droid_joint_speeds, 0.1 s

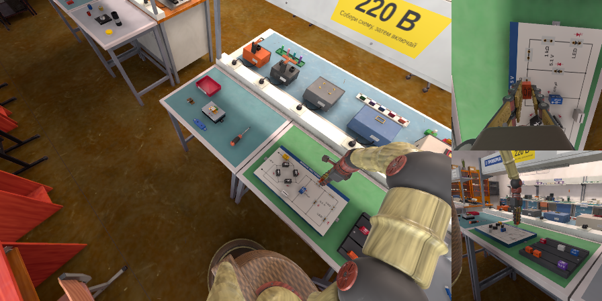R joints -20 39 34 77 0 31 94, 610 206 98, -1 -1 -100, -96 -27 1, 19. Torso joints 383. Base. Camera 16 247 1054, 26 37 -89, 82 -57 0

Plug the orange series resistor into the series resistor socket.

[0.02, 0.16, 0.00, -0.10, 0.09, -0.02, 0.18, 1.00, 0.000, 0.000, 0.000, 0.00]
